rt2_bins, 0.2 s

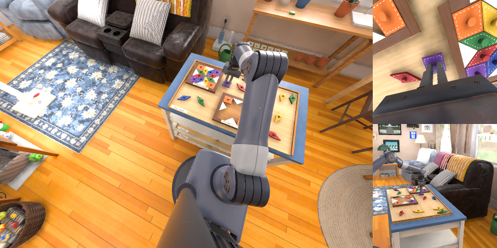R 662 178 42, 0 -1 -100, 9 100 -1, 13. Base. Head 25 66. Camera -4 179 693, 37 17 -91, 42 -91 0

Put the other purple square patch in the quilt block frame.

0 120 126 144 128 128 128 255 128 128 128 128 128
